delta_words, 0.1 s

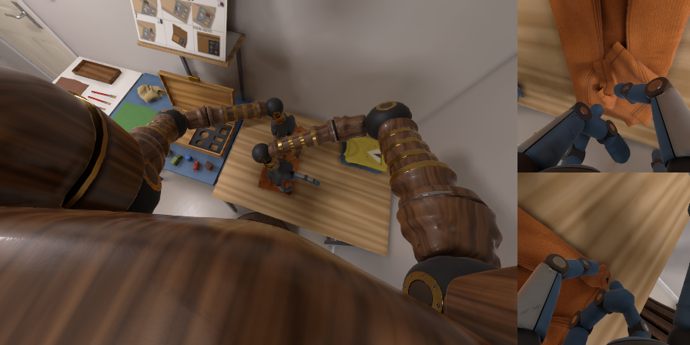R 169 852 273, 56 81 -18, -32 1 -95, 31, tips 0 -24 176, 140 0 161, 0 27 179, 26 0 113. L 168 854 562, 36 92 12, -81 38 -45, 30, tips 0 35 179, -26 0 114, 0 -15 179, -141 0 161. Base. Head 18 69. Camera 933, 0 93 36, 100 0 0

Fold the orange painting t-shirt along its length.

R right 8 up 4 away 1 tipaway 1 tipleft 3 open 1t500500500i500500500m500499500r500500501 L right 3 up 8 tipnear 2 ccw 7 tipleft 2t500500501i500500500m500500499r500500500 B500500500 E500500
